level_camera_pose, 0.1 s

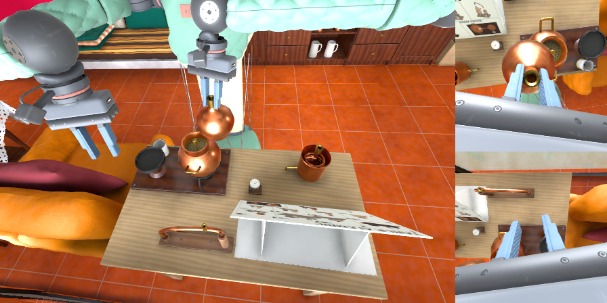R -290 349 268, 2 96 -29, -99 -1 -11, 34. L -74 389 446, -13 96 -27, -90 0 44, 23. Camera 762, -7 81 58, 100 8 0
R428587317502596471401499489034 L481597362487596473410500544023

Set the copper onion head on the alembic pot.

R421582310502594466400500493034 L469595359487595473410500544014
